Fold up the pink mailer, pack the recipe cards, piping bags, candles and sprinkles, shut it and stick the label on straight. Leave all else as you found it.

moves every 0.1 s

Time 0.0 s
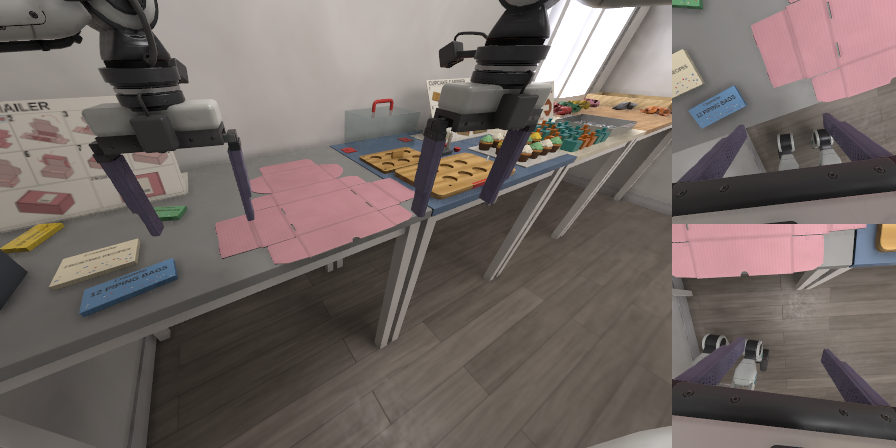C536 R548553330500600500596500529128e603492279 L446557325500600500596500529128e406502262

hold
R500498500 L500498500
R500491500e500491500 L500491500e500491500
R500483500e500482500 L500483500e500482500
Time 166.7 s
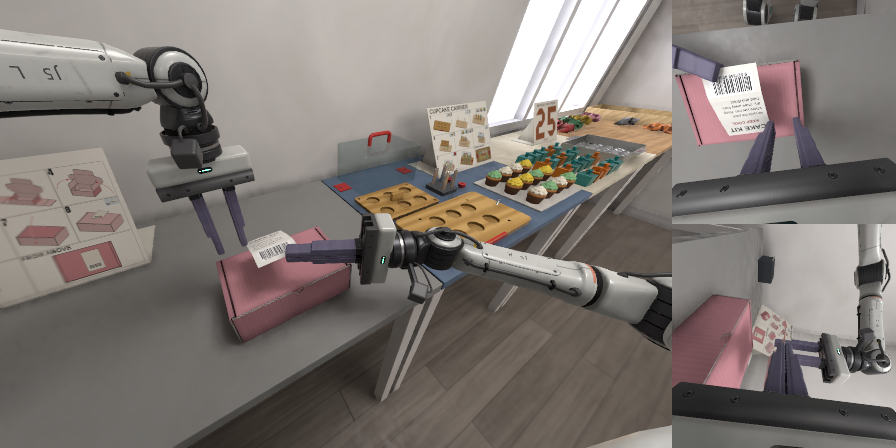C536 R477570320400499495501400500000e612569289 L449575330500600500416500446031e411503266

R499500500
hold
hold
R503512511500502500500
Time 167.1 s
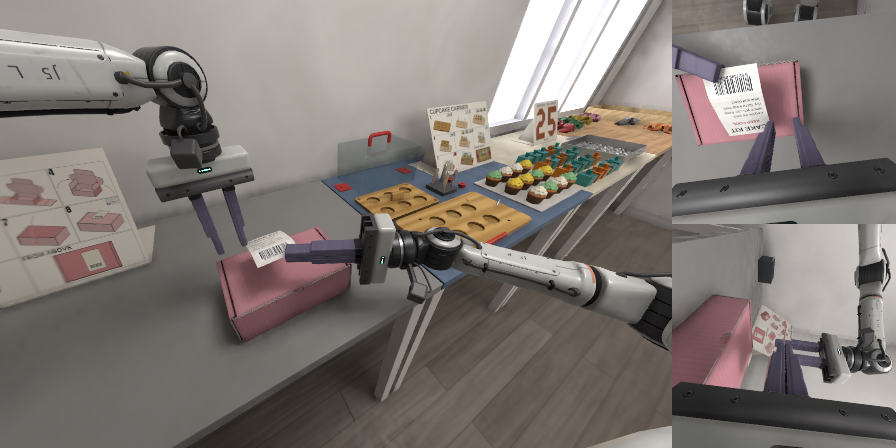C536 R477570321400499496501400500000e612569289 L449575330500600500416500446031e411503265

R505524521499504499500
R504528516497502498500
R501526505495501496500 L502501502
R500522500490500494500 L513508515500501500500
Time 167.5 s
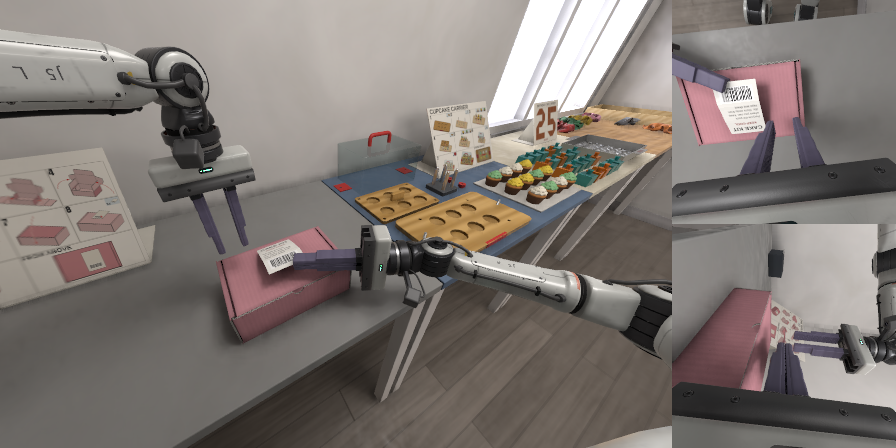C536 R478582326400504498496400506000e610572289 L450575331500600500416500446031e412503266

R500516501487500492500 L526516529500502500500
R501511502487500492500 L532520536500502500500
R500507501490500493500 L529519534501502500500
R500504500495500496500 L517511520
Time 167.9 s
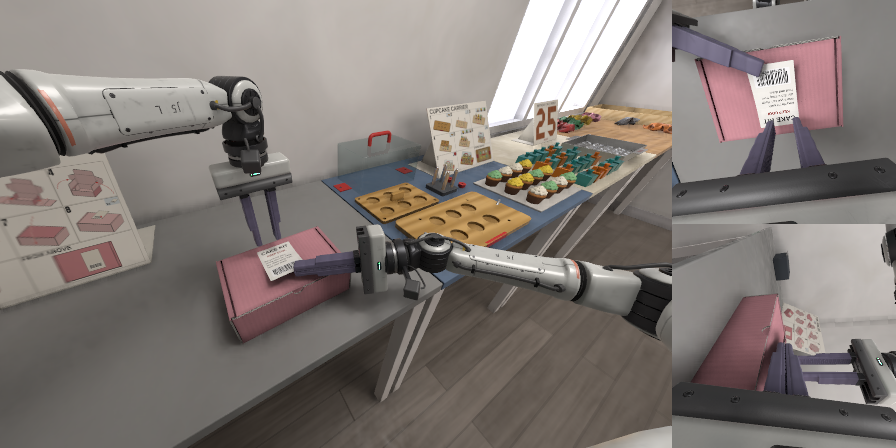C536 R478586326401513497486404523000e610567292 L463583345500600499414500449031e429513277

L506503507
hold
L499500501
R500500499500500500500
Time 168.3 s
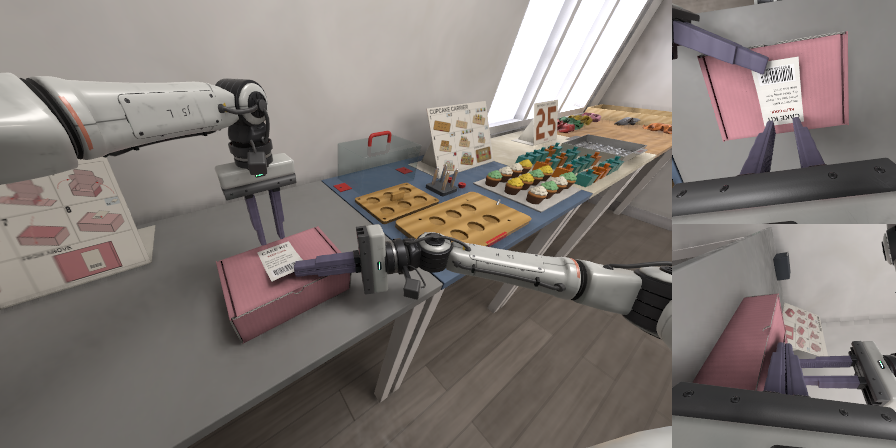C536 R479587326401514497486404524000e610567292 L463583346500600500414500449031e431514278

hold
L502506497
L505517492
L505522492
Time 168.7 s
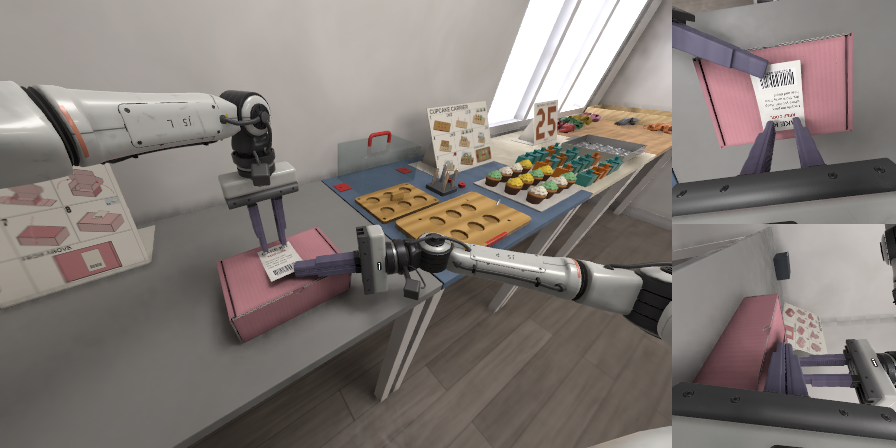C536 R479587326401514497486404524000e610567292 L465588343500600500414500449031e429515277

L503518495
R500499500500500500516 L501511498
hold
R500500500
